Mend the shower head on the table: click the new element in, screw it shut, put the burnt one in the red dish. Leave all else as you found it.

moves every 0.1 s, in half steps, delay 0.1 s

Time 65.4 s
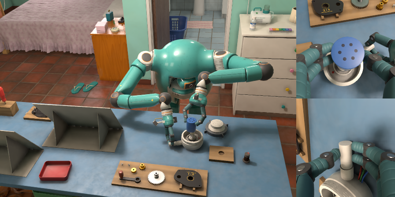C535 R512778553511581442487559580015t500484644i512516645m488517645e439747615 L540744556467569436411500546043t500534645i512474646m488474646e633699594

L510550498508500492500
L506562499
L503562501e497524493
L501544502e498518494
L500526500
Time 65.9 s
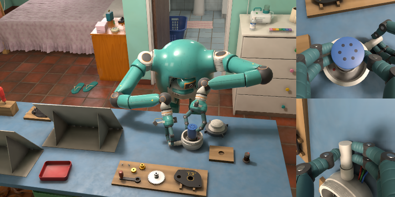C535 R512778553511581442487559580015t500484644i512516645m488517645e439747615 L541757556470573439411501546043t500534645i512474646m488474646e633704593

L500516500
L500512500
L500506500
hold
hold
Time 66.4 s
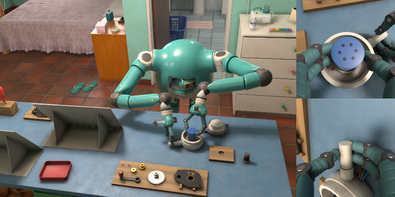C535 R512778553511581442487559580015t500484644i512516645m488517645e439747615 L541761556469573438411501546043t500534645i512474646m488474646e633706592

hold
L500500500t500491498i500507498m500507498
L500502500t500501500i500501500m500501500
Lt500501500i500499500m500499500
L500500500t500502500i500497500m500497500
L500498500t500503500i500496500m500496500
L500494500t500508500i500488500m500488500
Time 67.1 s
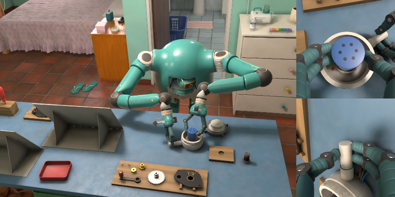C535 R512778553511581442487559580015t500484644i512516645m488517645e439747615 L541761556469573438411501546047t500536645i512472646m488472647e633707592

L500482500t500515500i500481500m500482500
L500466500t500515500i500480500m500481500
L500450500t500508500i500487500
L506442504505496502500t500503500
L533442521528472510500
